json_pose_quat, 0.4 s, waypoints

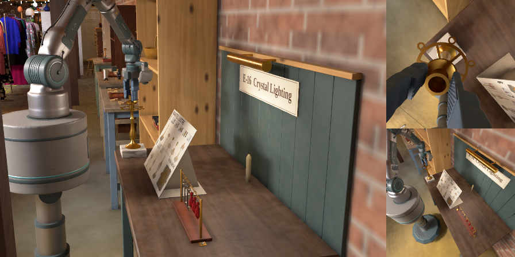R 489 287 294, 0 0 -100, 32 -95 0, 38. Base. Camera -264 -1781 681, 45 86 -24, 89 -46 0
{"arm": {"position": [0.489, 0.287, 0.294], "rotation": [0.001, 0.987, 0.164, 0.000], "gripper": 0.038}, "base": [0.000, 0.000, 0.000]}

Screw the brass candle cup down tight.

{"arm": {"position": [0.487, 0.291, 0.294], "rotation": [0.002, 0.991, 0.134, -0.001], "gripper": 0.026}}
